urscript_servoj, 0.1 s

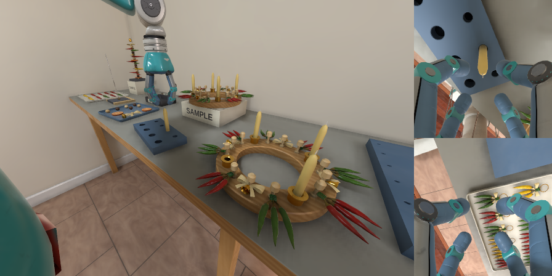R joints 85 87 -63 124 110 -94 119, 358 -321 245, -1 0 -100, 47 -88 -1, 40, tips 0 -27 123, 26 0 123, 0 27 123, -27 0 123. L joints 105 91 -116 109 -76 67 37, 407 438 131, -1 0 -100, 99 12 -1, 40, tips 0 27 123, 26 0 123, 0 -26 123, -26 0 123. Torso joints 414. Base. Head 38 29. Camera 148 57 233, 69 55 -48, 62 -78 0
servoj([1.4901, 1.5264, -1.1076, 2.1674, 1.9219, -1.6371, 2.0836]) # right
rq_move(174) # right
set_thumb([0.000, -0.027, 0.123]) # right
set_index([0.026, 0.000, 0.123]) # right
set_middle([0.000, 0.027, 0.123]) # right
set_ring([-0.027, 0.000, 0.123]) # right
servoj([1.8286, 1.5864, -2.0227, 1.9083, -1.3207, 1.1696, 0.6499]) # left
rq_move(175) # left
set_thumb([0.000, 0.027, 0.123]) # left
set_index([0.026, 0.000, 0.123]) # left
set_middle([0.000, -0.026, 0.123]) # left
set_ring([-0.026, 0.000, 0.123]) # left
set_torso([0.414])
set_base([0.000, 0.000, 0.0000])
set_head([0.6716, 0.4985])

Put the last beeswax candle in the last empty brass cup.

set_index([0.027, 0.000, 0.123]) # right
servoj([1.8235, 1.5821, -2.0243, 1.9063, -1.3243, 1.1656, 0.6520]) # left
set_index([0.027, 0.000, 0.123]) # left
set_middle([0.000, -0.026, 0.124]) # left
set_ring([-0.027, 0.000, 0.123]) # left
set_base([0.000, 0.000, -0.0001])
